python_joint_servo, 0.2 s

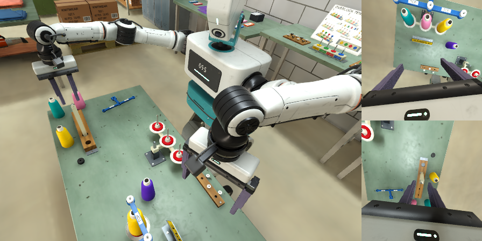R joints 105 14 -96 31 -80 102 -73, 630 -223 982, 0 0 -100, 100 1 0, 41. L joints -14 132 20 95 -49 88 -143, 409 390 1048, 0 0 -100, 34 -94 0, 128. Torso joints 276. Base. Camera 610 525 1499, -42 -58 -70, -84 53 6
right.servo_j([1.836, 0.238, -1.676, 0.546, -1.397, 1.772, -1.270])
right.gripper.move(0.041)
left.servo_j([-0.238, 2.305, 0.356, 1.665, -0.861, 1.540, -2.487])
left.gripper.move(0.128)
torso.move(0.276)
base.move(0.000, 0.000, 0.000)

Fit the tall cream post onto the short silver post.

right.servo_j([1.829, 0.249, -1.676, 0.570, -1.398, 1.760, -1.258])
